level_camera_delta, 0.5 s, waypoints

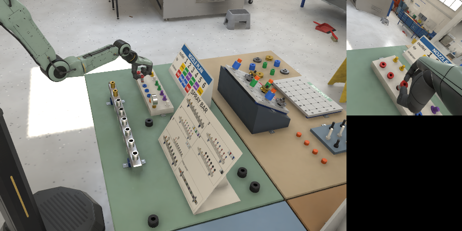R -143 916 1523, 3 100 3, 76 -4 65, 7, tips 23 37 128, 24 73 130, 8 53 77, -14 50 69. Base. Camera 977, 2 61 79, 100 -3 0

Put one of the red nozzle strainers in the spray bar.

R473449417500482501493t501506498i501493497m500501498r500501498 B500500500
